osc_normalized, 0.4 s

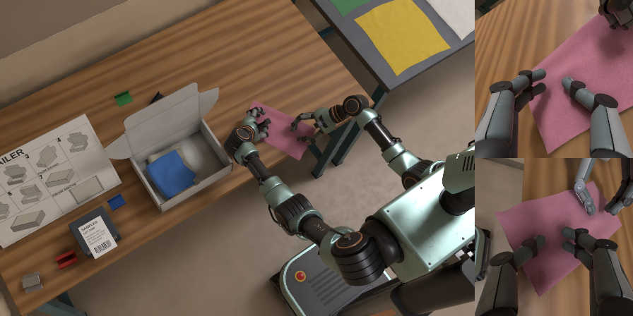R 536 -37 824, 29 65 -70, 93 -1 38, 23, tips 0 -21 146, 12 19 146, -12 19 146. L 646 40 824, 31 -72 -63, -89 1 -45, 22, tips 0 20 145, 12 -19 146, -12 -19 146. Base. Camera 76 652 2476, 28 -25 -93, -56 -83 6

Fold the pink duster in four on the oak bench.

[-0.061, 0.122, 0.004, 0.157, 0.003, 0.048, 0.56, 0.000, 0.000, 0.000, 0.000, 0.000, 0.000, 0.000, 0.000, 0.000, 0.013, -0.067, 0.005, -0.041, -0.028, -0.020, 0.61, 0.000, 0.000, 0.000, 0.000, 0.000, 0.000, 0.000, 0.000, 0.000, 0.000, 0.000, 0.000]
